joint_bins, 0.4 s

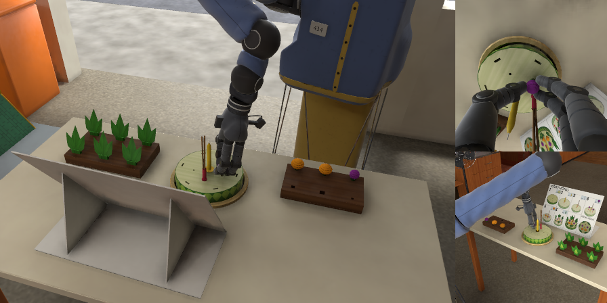R joints 117 19 -120 108 -71 8 130, 755 -70 878, 16 -16 -98, 71 70 0, 12, tips 0 -18 176, 15 18 178, -15 16 178. Torso joints 565. Base. Camera 1451 359 1542, -69 -41 -60, -52 85 2

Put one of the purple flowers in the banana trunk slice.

124 127 126 127 131 124 129 0 128 128 128 128 128 128 128 128 128 129 128 128 128
